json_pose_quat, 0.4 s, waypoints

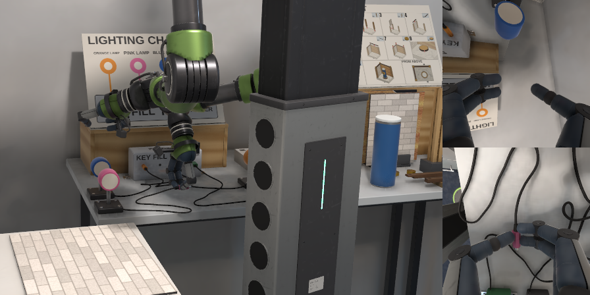R 308 50 29, 2 3 -100, 99 -11 2, 4, tips 0 -11 126, 12 9 130, -12 11 130. L 447 229 200, 82 2 -57, 6 99 12, 43, tips 0 31 129, 12 -30 131, -12 -30 130. Base. Camera -1281 1110 644, 78 -58 -25, -59 -81 4
{"right": {"position": [0.308, 0.050, 0.029], "rotation": [0.005, -0.746, -0.665, -0.020], "gripper": 0.004, "thumb": [0.000, -0.011, 0.126], "index": [0.012, 0.009, 0.130], "middle": [-0.012, 0.011, 0.130]}, "left": {"position": [0.447, 0.229, 0.200], "rotation": [0.459, 0.058, 0.885, 0.040], "gripper": 0.043, "thumb": [0.000, 0.031, 0.129], "index": [0.012, -0.030, 0.131], "middle": [-0.012, -0.030, 0.130]}, "base": [0.000, 0.000, 0.000]}

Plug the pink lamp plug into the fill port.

{"right": {"position": [0.365, 0.034, 0.045], "rotation": [-0.003, -0.504, -0.861, -0.070], "gripper": 0.000, "thumb": [0.000, 0.004, 0.116], "index": [0.012, -0.004, 0.122], "middle": [-0.012, -0.003, 0.122]}, "left": {"position": [0.446, 0.229, 0.200], "thumb": [0.000, 0.030, 0.129]}}
